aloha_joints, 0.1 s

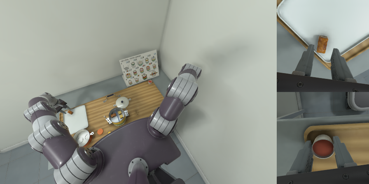R joints 61 39 55 86 -19 1 -47, 203 -445 34, -1 0 -100, -9 100 0, 43. L joints 23 77 13 39 0 52 14, 567 398 89, 0 0 -100, -60 80 0, 36. Torso joints 825. Base. Camera 5 -32 887, 47 -24 -85, -45 -89 0
[0.394, 1.338, 0.222, 0.674, 0.002, 0.912, 0.253, 0.38, 1.061, 0.675, 0.959, 1.496, -0.323, 0.016, -0.827, 0.45, 0.825, 0.000, 0.000, 0.000]

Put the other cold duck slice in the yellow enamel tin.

[0.394, 1.367, 0.213, 0.655, 0.002, 0.912, 0.252, 0.38, 1.060, 0.674, 0.960, 1.496, -0.323, 0.016, -0.827, 0.42, 0.825, 0.000, 0.000, 0.000]
